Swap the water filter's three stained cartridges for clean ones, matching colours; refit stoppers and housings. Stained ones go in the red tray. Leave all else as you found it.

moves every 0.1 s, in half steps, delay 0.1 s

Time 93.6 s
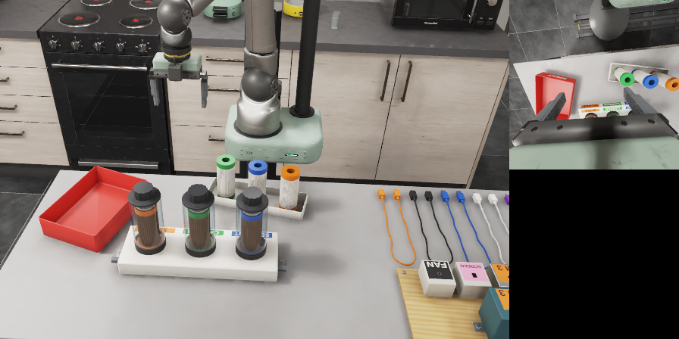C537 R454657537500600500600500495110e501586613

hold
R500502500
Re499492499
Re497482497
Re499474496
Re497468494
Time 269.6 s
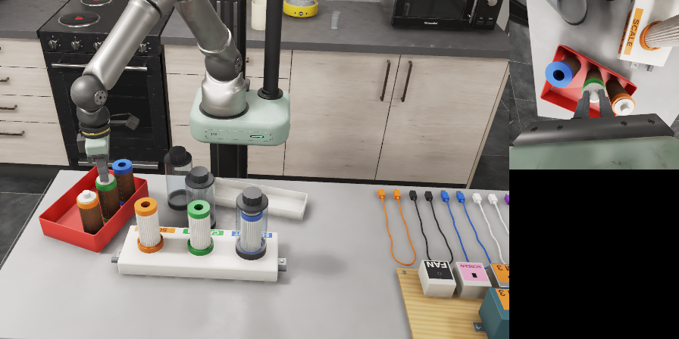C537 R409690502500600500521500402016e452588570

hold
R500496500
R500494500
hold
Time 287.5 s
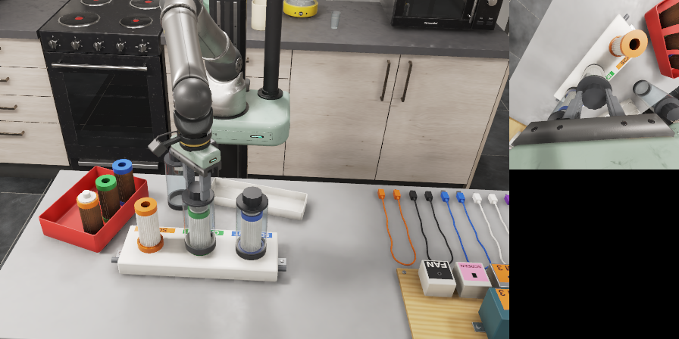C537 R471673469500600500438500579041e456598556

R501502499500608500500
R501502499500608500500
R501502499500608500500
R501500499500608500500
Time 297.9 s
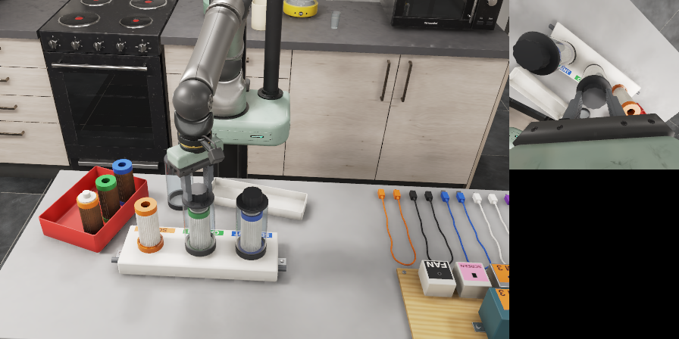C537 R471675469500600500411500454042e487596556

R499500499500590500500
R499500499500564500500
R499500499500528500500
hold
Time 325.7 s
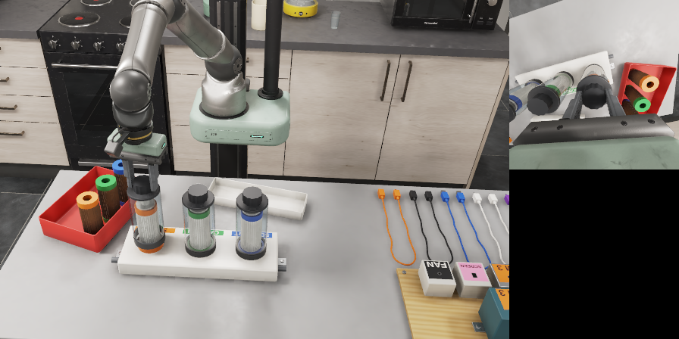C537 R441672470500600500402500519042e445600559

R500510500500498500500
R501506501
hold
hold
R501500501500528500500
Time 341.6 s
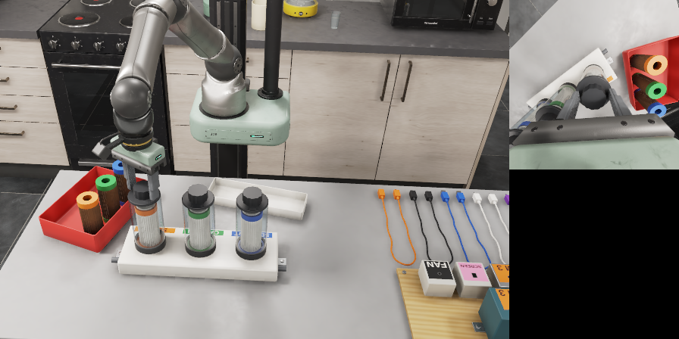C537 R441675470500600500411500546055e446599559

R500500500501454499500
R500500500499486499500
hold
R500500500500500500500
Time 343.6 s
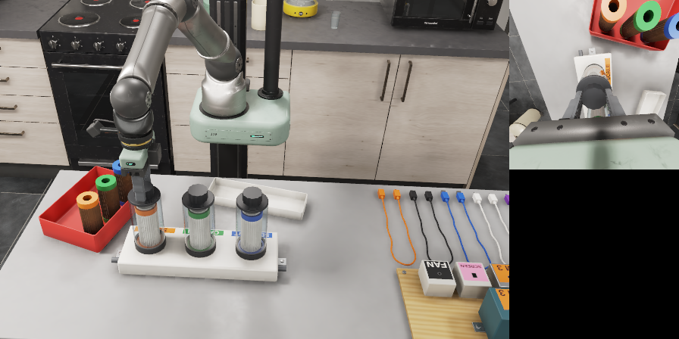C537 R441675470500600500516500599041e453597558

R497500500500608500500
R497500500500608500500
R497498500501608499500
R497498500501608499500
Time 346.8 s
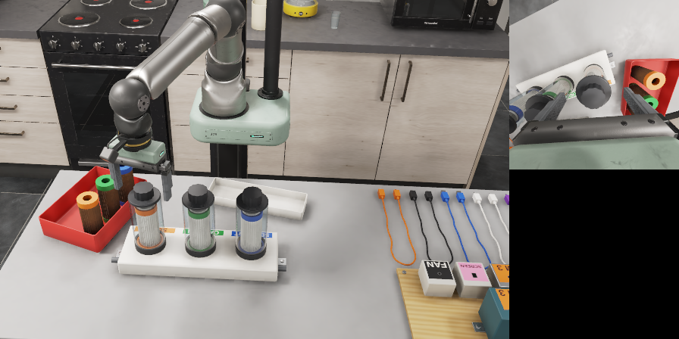C537 R441675470501600500405501530110e482603549

R500492500500496500500
R500474500500486500500
R500452503500480500500
R500434503500480500500
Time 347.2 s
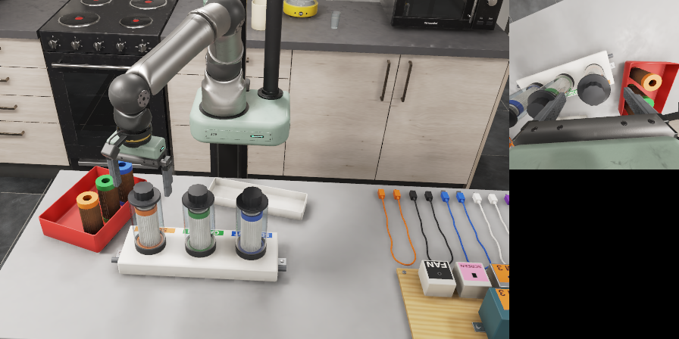C537 R441669470501600500402501522110e481601550

R504432516500478500500
R511440540500478500500
R517454565500480500500
R521472581500480500500
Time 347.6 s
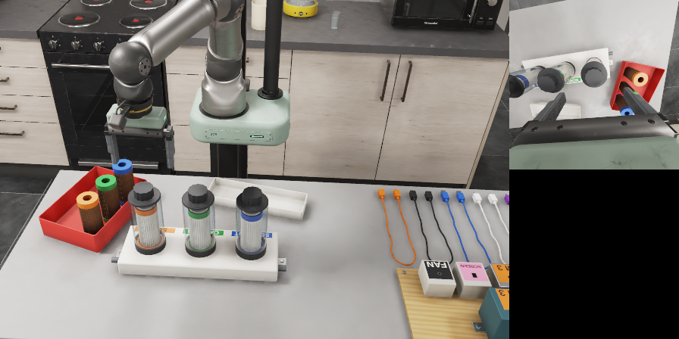C537 R442657476500600500400500507110e481596556

R524486589500478500500
R525494593501478501500
R524498589501480501500
R521500581501480499500
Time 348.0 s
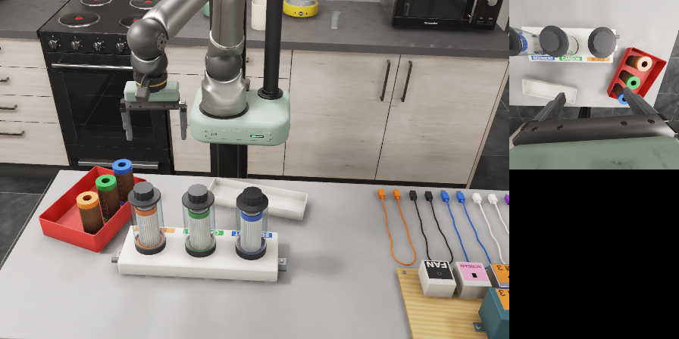C537 R447654496500600500400500491110e484582575

R515500564501482499500
R510500541500488500500
R506502520501494501500
R501500507
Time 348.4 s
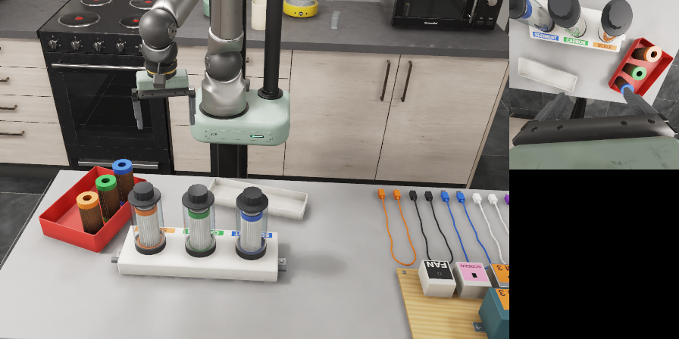C537 R450654509500600500402500479110e482575591

R500500500501500499500
R500500500
hold
hold
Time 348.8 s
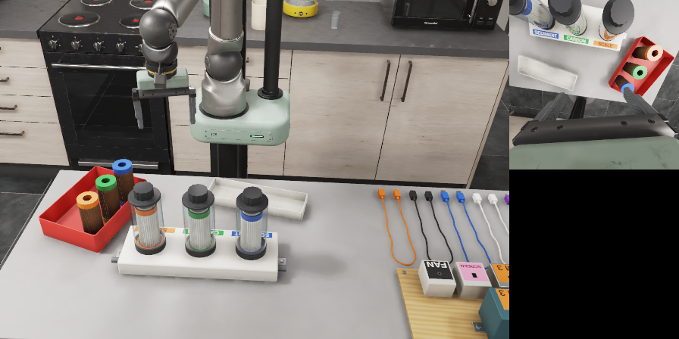C537 R450655509500600500402500479110e482575590

hold
hold
hold
hold
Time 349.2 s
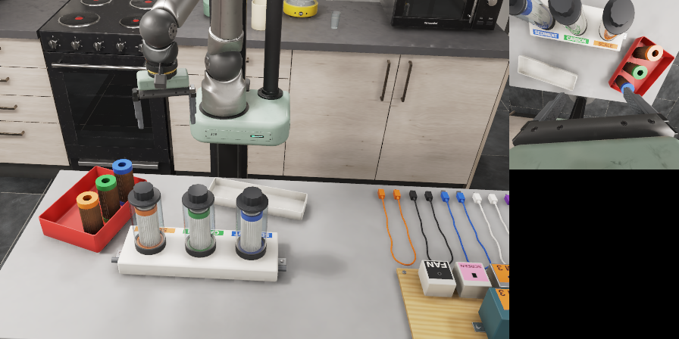C537 R450655509500600500402500479110e482575590

hold
hold
hold
hold
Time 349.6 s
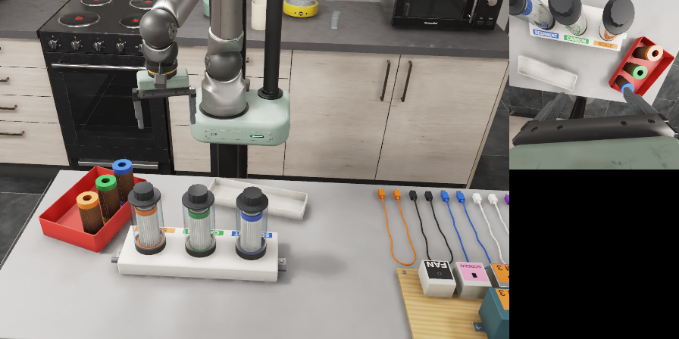C537 R450655509500600500402500479110e482575590

done
